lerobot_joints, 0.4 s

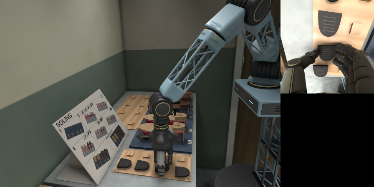R joints -56 50 -27 99 31 40 107, 609 407 19, 0 -2 -100, -8 -100 2, 50, tips 0 -39 176, 30 34 179, 0 34 179, -30 31 178. Torso joints 488. Camera 593 1146 604, 12 -94 -33, -99 -10 -6
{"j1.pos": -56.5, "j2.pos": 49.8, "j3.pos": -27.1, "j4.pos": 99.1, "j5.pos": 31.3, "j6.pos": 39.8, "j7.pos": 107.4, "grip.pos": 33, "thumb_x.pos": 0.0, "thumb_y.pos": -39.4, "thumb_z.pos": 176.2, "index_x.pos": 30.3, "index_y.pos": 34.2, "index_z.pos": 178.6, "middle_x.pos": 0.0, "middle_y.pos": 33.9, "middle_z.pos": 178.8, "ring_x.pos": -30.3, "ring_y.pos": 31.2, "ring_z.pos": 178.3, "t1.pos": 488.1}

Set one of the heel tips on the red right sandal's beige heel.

{"j1.pos": -56.6, "j2.pos": 50.0, "j3.pos": -27.3, "j4.pos": 99.0, "j5.pos": 31.1, "j6.pos": 40.0, "j7.pos": 107.5, "grip.pos": 21, "thumb_x.pos": 0.0, "thumb_y.pos": -18.6, "thumb_z.pos": 169.9, "index_x.pos": 30.3, "index_y.pos": 23.8, "index_z.pos": 175.5, "middle_x.pos": 0.0, "middle_y.pos": 23.3, "middle_z.pos": 175.7, "ring_x.pos": -30.3, "ring_y.pos": 22.4, "ring_z.pos": 175.2, "t1.pos": 488.1}
